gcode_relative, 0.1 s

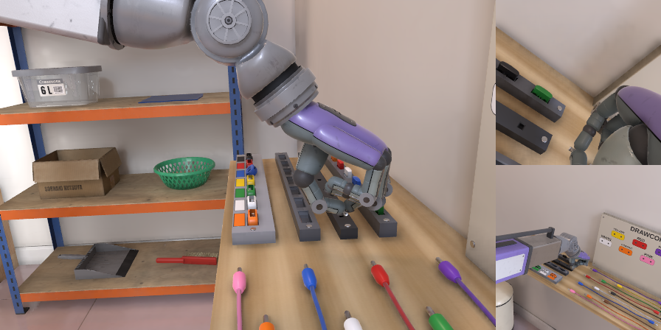R 752 153 37, 0 0 -100, 99 12 0, 0, tips 18 39 103, 20 52 102, 7 34 78, -8 30 71, -17 31 63. Base. Camera 740 -242 212, -22 94 -28, 98 21 -5

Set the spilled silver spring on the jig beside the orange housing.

G91 G1 X0.1 Y0.1 Z4.1
